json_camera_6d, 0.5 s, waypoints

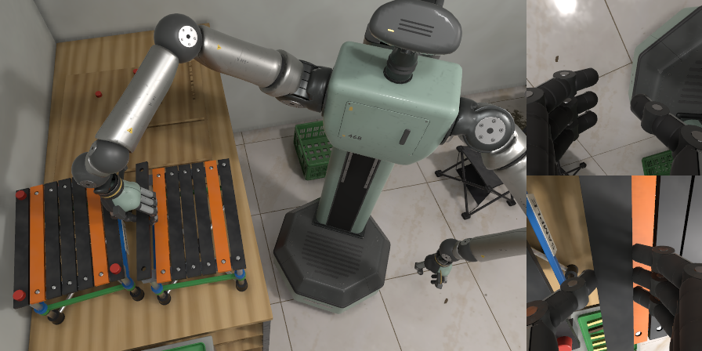R -314 103 1061, 20 50 84, 96 -26 -8, 28, tips 0 -23 144, 23 22 146, 0 22 146, -23 22 146. L 627 375 1560, 0 54 84, -95 -26 16, 30, tips 0 25 145, 23 -23 146, 0 -23 146, -23 -23 146. Base. Camera 2050, 0 -54 -84
{"right": {"position": [-0.314, 0.103, 1.061], "rotation": [-0.178, -0.829, 0.530, 0.963, -0.259, -0.081], "gripper": 0.028, "thumb": [0.000, -0.023, 0.144], "index": [0.023, 0.022, 0.146], "middle": [0.000, 0.022, 0.146], "ring": [-0.023, 0.022, 0.146]}, "left": {"position": [0.627, 0.375, 1.560], "rotation": [-0.308, 0.799, -0.516, -0.951, -0.261, 0.165], "gripper": 0.030, "thumb": [0.000, 0.025, 0.145], "index": [0.023, -0.023, 0.146], "middle": [0.000, -0.023, 0.146], "ring": [-0.023, -0.023, 0.146]}, "base": [0.000, 0.000, 0.000]}

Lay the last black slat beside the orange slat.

{"right": {"position": [-0.316, 0.109, 1.069], "rotation": [-0.178, -0.828, 0.532, 0.961, -0.263, -0.088], "gripper": 0.013, "thumb": [0.000, 0.005, 0.131], "index": [0.023, 0.007, 0.141], "middle": [0.000, 0.008, 0.142], "ring": [-0.023, 0.006, 0.141]}, "left": {"position": [0.627, 0.375, 1.560], "rotation": [-0.308, 0.799, -0.516, -0.951, -0.261, 0.164], "gripper": 0.030, "thumb": [0.000, 0.024, 0.144], "index": [0.023, -0.023, 0.146], "middle": [0.000, -0.023, 0.146], "ring": [-0.023, -0.023, 0.146]}, "base": [0.000, 0.000, 0.000]}
